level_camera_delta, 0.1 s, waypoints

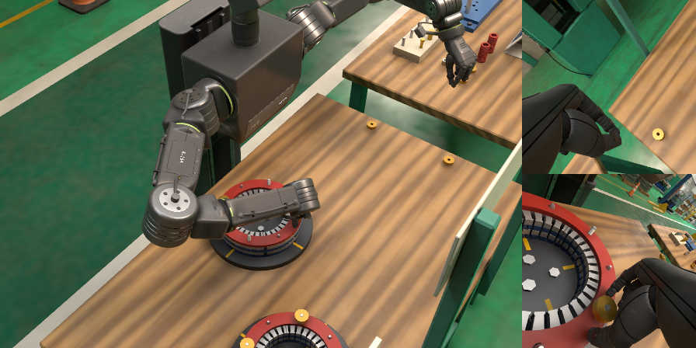R 76 1095 905, 0 100 0, 12 0 99, 27, tips 12 11 104, 13 67 105, 6 37 62, -9 34 55, -18 32 50. L 493 934 1217, 0 100 0, -58 0 82, 0, tips 12 -35 104, 15 -44 106, 5 -37 57, -8 -34 51, -18 -34 46. Base. Camera 1172, -1 72 69, 100 1 0

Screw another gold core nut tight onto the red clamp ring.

R500499501500440500500t500500500i500500500m500500499r500500499l501500500 L500500500500500500500t500497499i501504498m500500501r500500500l500500500
